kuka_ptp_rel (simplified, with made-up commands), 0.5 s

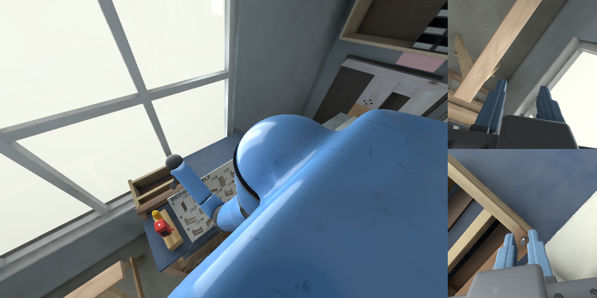R joints 8 11 101 -12 -101 46, 524 -325 1017, 15 -22 -96, -84 -54 -1, 17. L joints 27 51 64 0 -99 71, 678 519 1186, 25 13 -96, 96 12 26, 42. Torso joints 835. Base. Head -55 47. Camera 76 -65 1761, 39 -56 -73, -82 -57 0

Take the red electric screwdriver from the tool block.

R: PTP_REL {A1 7.73, A2 1.08, A3 7.76, A4 -0.04, A5 1.02, A6 0.06}
L: PTP_REL {A1 -3.67, A2 -16.15, A3 25.88, A4 8.36, A5 -2.55, A6 5.15}
L: GRIP(67.5)
